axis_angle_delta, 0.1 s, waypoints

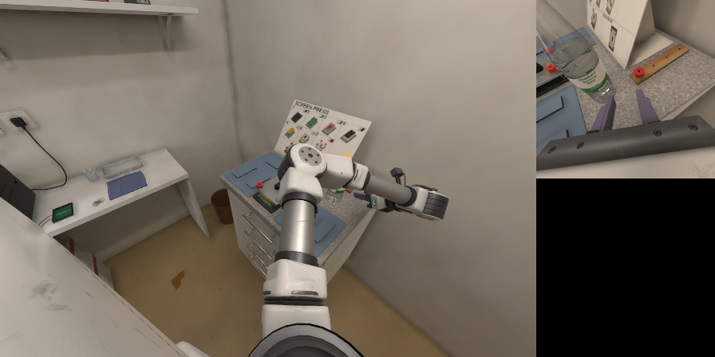R 843 -53 76, 56 60 -57, 74 -68 1, 37. Base. Camera 245 39 556, 68 36 -64, 46 -89 0

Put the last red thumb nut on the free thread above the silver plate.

position: 7.3 2.1 -0.5; rotation: 0.03 0.05 1.00 4.2
base: 0.0 0.0 0.0
